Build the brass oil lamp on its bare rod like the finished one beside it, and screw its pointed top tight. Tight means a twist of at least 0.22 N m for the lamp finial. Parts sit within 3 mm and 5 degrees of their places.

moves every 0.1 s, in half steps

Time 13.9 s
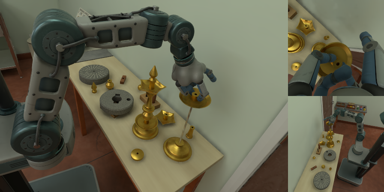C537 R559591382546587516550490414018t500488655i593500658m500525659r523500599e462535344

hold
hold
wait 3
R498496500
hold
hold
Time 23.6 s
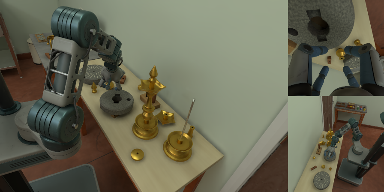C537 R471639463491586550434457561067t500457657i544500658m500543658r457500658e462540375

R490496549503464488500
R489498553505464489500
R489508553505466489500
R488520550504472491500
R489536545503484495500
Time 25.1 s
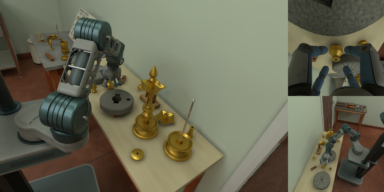C537 R465653485483586548413464534067t500457657i544500658m500543658r457500658e467551397

R487562536
R488558532
R493540521
R496524509
hold
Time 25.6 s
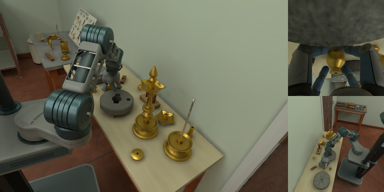C537 R463664491483586549413464534067t500457657i543500658m500543658r457500658e468559407

hold
R500500500
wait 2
Rt500504501i495500500m500495500r506500500
hold
Rt500504500i495500500m500495500r506500500
Rt500506500i495500500m500495500r506500500
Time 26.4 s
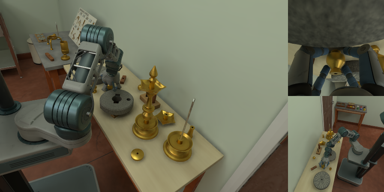C537 R463664491483586549413464534059t500461658i539500658m500538658r462500658e468559407

Rt500506500i495500500m500495500r506500500
Rt500505500i495500500m500495500r506500500
Rt500506500i495500500m500495500r501500500
Rt500501500i498500500m500499500
Rt500509496i487500495m500486495r515500494
Rt500518492i475500489m500473488r529500487
Rt500524488i466500482m500464481r537500480
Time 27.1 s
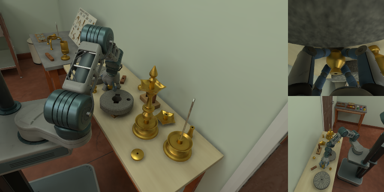C537 R463664491483586549413464534047t500467657i533500657m500533658r467500657e468559407

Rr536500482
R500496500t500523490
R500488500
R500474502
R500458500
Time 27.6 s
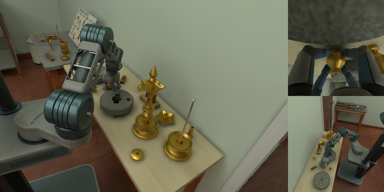C537 R463662491483586548413464534046t500468657i532500657m500533657r467500657e468558407

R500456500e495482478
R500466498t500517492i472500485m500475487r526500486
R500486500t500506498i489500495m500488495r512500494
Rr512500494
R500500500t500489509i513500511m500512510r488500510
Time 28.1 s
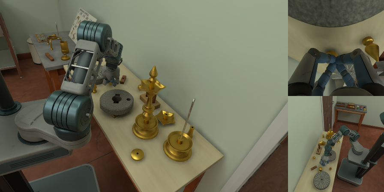C537 R463655491483586549413464534004t500487650i509500648m500510649r491500649e467555404

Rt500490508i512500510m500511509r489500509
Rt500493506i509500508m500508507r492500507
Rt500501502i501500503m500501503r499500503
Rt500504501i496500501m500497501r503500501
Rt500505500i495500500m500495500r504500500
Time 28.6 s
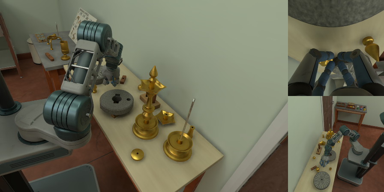C537 R463655491483586549413464534019t500480658i518500658m500519658r483500658e467555404

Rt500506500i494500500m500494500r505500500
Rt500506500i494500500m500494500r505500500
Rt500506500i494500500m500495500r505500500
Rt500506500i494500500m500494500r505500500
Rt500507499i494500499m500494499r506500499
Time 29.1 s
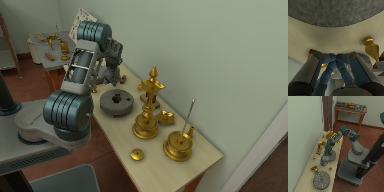C537 R463655491483586549413464534005t500488659i512500659m500512658r488500658e467555404

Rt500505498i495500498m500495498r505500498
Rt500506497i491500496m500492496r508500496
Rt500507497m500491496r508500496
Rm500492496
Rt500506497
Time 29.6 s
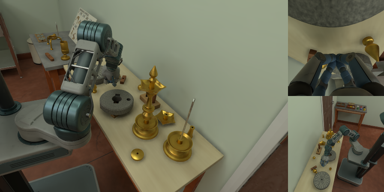C537 R463655491483586549413464534003t500489659i511500659m500511659r489500658e467555404

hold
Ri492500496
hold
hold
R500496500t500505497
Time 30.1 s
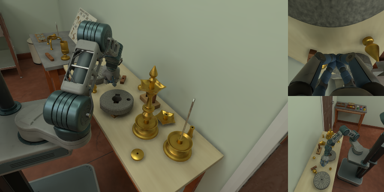C537 R463655491483586549413464534003t500489659i510500659m500511659r489500658e467555404

R500472500t500500498i497500497m500498497r502500497
R506448501498502501500t500486500i514500500m500514500r486500500
R533438510493508504500t500472500i524500500m500529500r471500500
R565442520485516509500t500471500i527500499m500531500r468500500
R588452528480524514500t500479499i524500499
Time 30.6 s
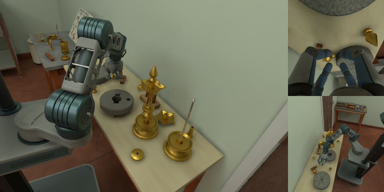C537 R470644493483588545416463541049t500465659i530500659m500533659r467500659e469551402

R597460532476528513500
R597466534476530513500m500504499
R588470536476530513500r499500500
R567478537477530511500
R542486539475530508500
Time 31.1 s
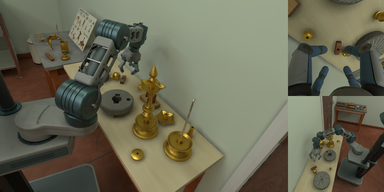C537 R492635501483594530435466568070t500455658i544500658m500544658r456500658e482557417

R510498544476530506500
R482506547476532506500
R453516550476532506500
R429524553476532504500
R412530555477532502500
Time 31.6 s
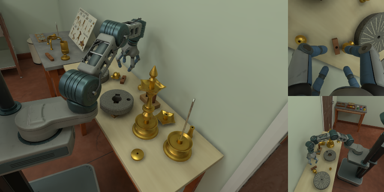C537 R486637513483598514460480589070t500455658i544500658m500544657r456500658e478563438

R409532552479530503500
R428542542483524502500
R452552527488516499500
R479536511494508499500
hold
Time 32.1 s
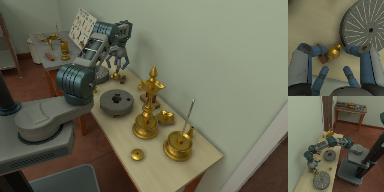C537 R470648522483599503477494597070t500455658i544500658m500544657r456500658e467569452

R500498500
hold
hold
Rt500499500i514500501m500501500r505500502
Rr506500501
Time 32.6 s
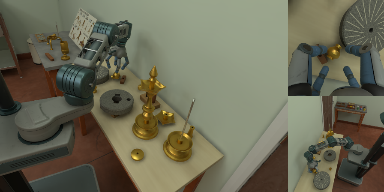C537 R470648522484599503477493597070t500455658i550500658m500544657r458500659e467569452

Ri514500501r513500497
Ri514500500r513500497
Ri514500499r513500496
Ri514500499r513500496
Ri514500498r513500495
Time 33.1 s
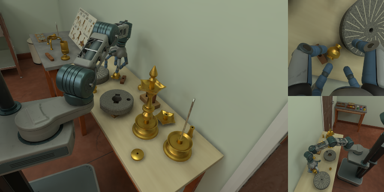C537 R470648522484599503477493597071t500455658i570500658m500545657r476500654e467569452

Ri514500498r512500495
Ri514500497r512500494
Ri514500496r512500493
Ri514500496r511500493
Ri514500495r511500493
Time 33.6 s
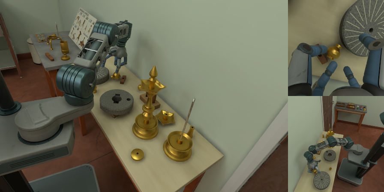C537 R470648522484599503477493597071t500455658i591500654m500545657r493500645e467569452

Ri513500494r511500492
R500502500i512500495r510500492
Ri509500496r510500491
R500506500i506500498r509500491
R500510502i506500498r509500491
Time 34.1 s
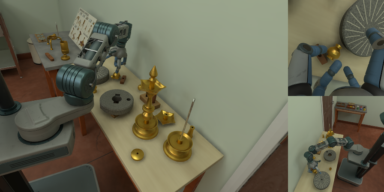C537 R470649522484599503477493597071t500455658i605500648m500545657r508500633e467569452

R500514502500500502500i505500498r508500490
R500514502i505500498r508500490
R502516500i505500497r507500490
R500516502i505500497r507500490
R500514502i505500497r506500489
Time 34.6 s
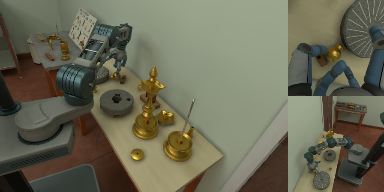C537 R470653523483598503477493597071t500455658i612500645m500545657r519500619e468571453

R500514502500498502500r506500489
R500516500i504500498r505500490
R500516500i504500498r503500491
R500516502i504500498r502500493
R500516502i504500497r500500494
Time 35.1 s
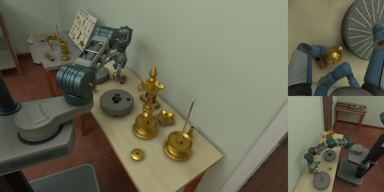C537 R470657523482598503477493597071t500455658i618500642m500545657r524500605e468574454

R500518500i504500497r500500495e504516501
R500516498i504500497r500500495
R500516498r499500495
R500518500i504500497
R498518501i504500497r500500498
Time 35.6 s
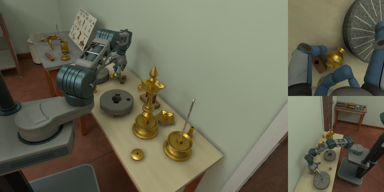C537 R470662523482598502477493597071t500455658i622500639m500545657r523500598e468577455

R500516500
R500512500i503500497
R500510500
hold
hold
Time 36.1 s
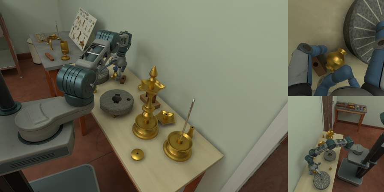C537 R469664523482598503477493597071t500455658i623500638m500545657r524500598e468578455

hold
Rt500513500i503500498m500495502
hold
Rm500495502
Rm500495502
R500500500t500505499m500495501
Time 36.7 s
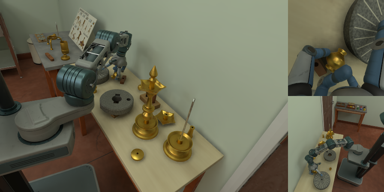C537 R469664523482598502477493597055t500466658i626500636m500540660r524500598e468578455

Rt500505499m500495501
Rt500506498i500500499m500495501
Rm500494501
Rt500503499i499500500
Rt500501500i501500500m500494501
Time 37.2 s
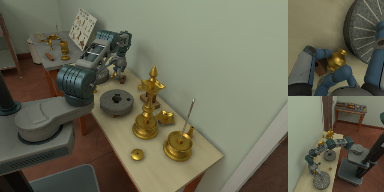C537 R469664523482598503477493597050t500469657i623500638m500538663r524500598e468578455

Rt500499500m500492500
Rt500498501
Rt500497501i500500499
hold
hold
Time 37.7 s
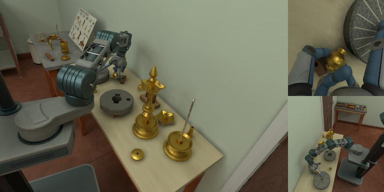C537 R469664523482598503477493597050t500465658i626500636m500534663r524500598e468578455

R502500499
hold
hold
R500500500
hold
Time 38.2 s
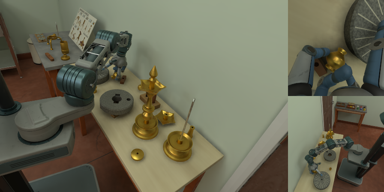C537 R470664523482598503477493597050t500464658i626500636m500533663r524500598e469578455

Rt500506498i503500497m500496499
R500496500t500508497m500495500
R500486500t500510496m500494499
R500474498502502500500t500511496m500493499
R500466490501508502500
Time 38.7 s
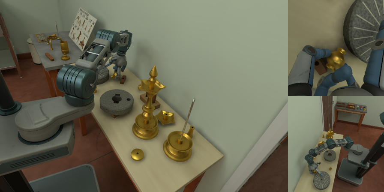C537 R470662523482598503477493597047t500469656i629500633m500535664r524500598e469577454

R503472478503518503500t500507498
R504486466503528505500t500492503
R505496456504534507500t500485505m500495499
R506500452504536509500t500491503m500496499
R505500454504536509500t500499500m500495499
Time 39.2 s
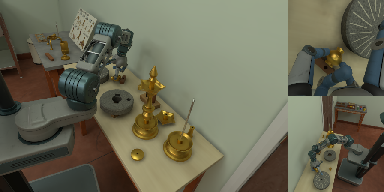C537 R470658514479597511502489599045t500463659i629500633m500528663r524500598e472566443

R505500456504536509500t500504499
R503500455503536511500m500496500
R505500454503534511500
R505500454503534513500
R505500454503536513500
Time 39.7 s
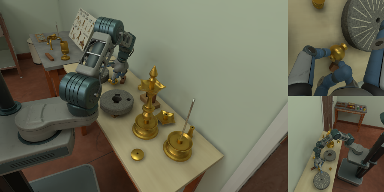C537 R472658503475594522535487593037t500467658i629500633m500523663r524500598e475558430

R505500456503536513500
R505500456502534515500m500498500
R505502456502532515500m500496499
R504504458502530515500
R502512467501524511500
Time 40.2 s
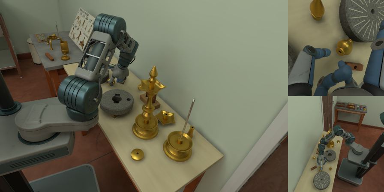C537 R473659492472590533563491577034t500467658i629500633m500521662r524500598e477552419

R500528482501512506500m500499500
R501532494499504504500
R502524499
R500512500500500500500e502512499
hold
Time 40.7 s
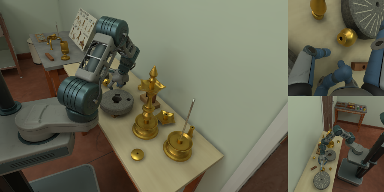C537 R473664489471589534568494573034t500467658i629500633m500520662r524500598e479555420

hold
hold
hold
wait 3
Rm500502500
Rm500506500
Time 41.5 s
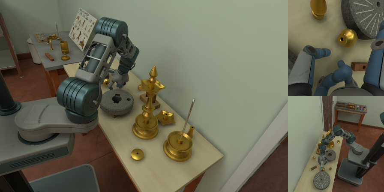C537 R473664489471589535568493573034t500467658i629500633m500520662r524500598e479555419

hold
Rm500506500
Rm500506500
Rm500506500
Rm500506499
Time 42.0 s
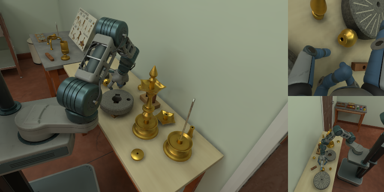C537 R473664489471589535568493573042t500467658i629500633m500529662r524500598e479555419

Rm500506499
Rm500506499
Rm500506499
Rm500503499
Rm500501498
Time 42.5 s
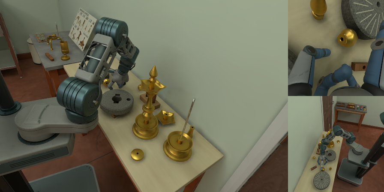C537 R473664489471589535568493573050t500467658i629500633m500537661r524500598e479555419

Rm500498498
Rm500497498
R498496500500502500500i502500498m500498499
R496490501498506500500m500498499
R489478501496512499500
R483464502494518501500
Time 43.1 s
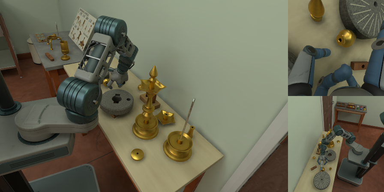C537 R472662489473590535571494570048t500467658i630500632m500534658r524500598e477553418

R477460502492526500500m500499499
R474466504492530500500
R469480507492534500500
R468492506492536500500
R466502506492538498500
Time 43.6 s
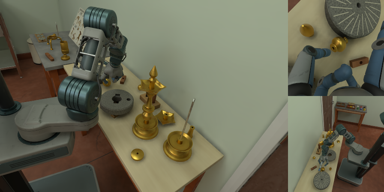C537 R465655491482592534588499548046t500467658i630500632m500533657r524500598e468546417

R466506504492538498500
R470508505494534499500
R476512506496528499500
R484514508498518500500
R492518508500508500500
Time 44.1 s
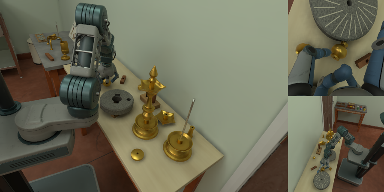C537 R458658492492594533597500522046t500467658i630500632m500533657r524500598e461545420

R497518505
R499516504
R499510504
hold
hold
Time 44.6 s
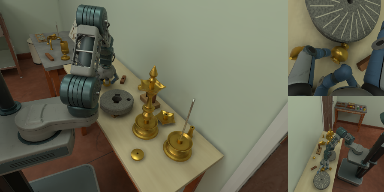C537 R458661493493594534598500521046t500467658i630500632m500533657r524500598e460547423

hold
Rt500504501m500497501
hold
Rt500504501
Rt500506499m500497500
Rt500507499m500497501
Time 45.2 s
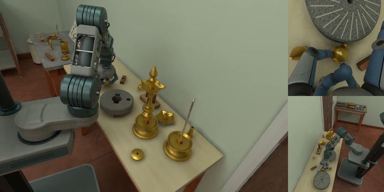C537 R458661493493594534598500522036t500474658i630500632m500529658r524500598e460547423

hold
Rm500497500
Rt500504499m500497500
Rt500504498m500497500
Rt500505498m500497500
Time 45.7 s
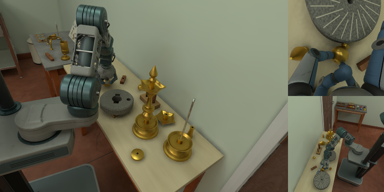C537 R458661493493594534598500522029t500479657i630500632m500526659r524500598e460547423

Rm500497500
Rt500502499m500496500
Rt500501499
R502500499500498500500t500499500
R507500498500494500500t500499500
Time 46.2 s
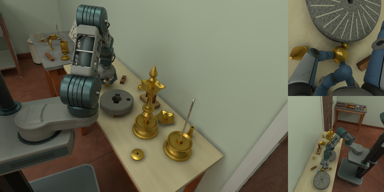C537 R458662493492594534597500523029t500478657i630500632m500525660r524500598e461547423

R513500497498488500500t500499501
R522502495498478500500
R528502495498472500500
R531504493498470500500t500504498
R526504494500472500500t500504498m500497499
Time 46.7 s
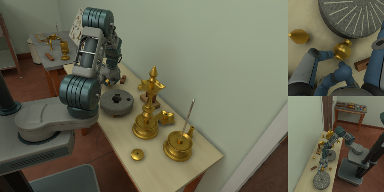C537 R464662492486594530590500543026t500478657i630500632m500523660r524500598e466549423

R524506496500474500500t500501499
R522506495500476500500
R520508495500478500500t500499501m500499500
R517508496500480500500t500499501
R517508496500482502500
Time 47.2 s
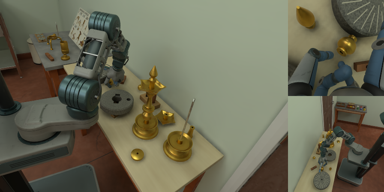C537 R469664491480594527580500561024t500478658i630500632m500521659r524500598e472552423

R517508496500482502500
R519508497502480500500
R517508496502480500500
R517506496502482500500
R514506495500486500500
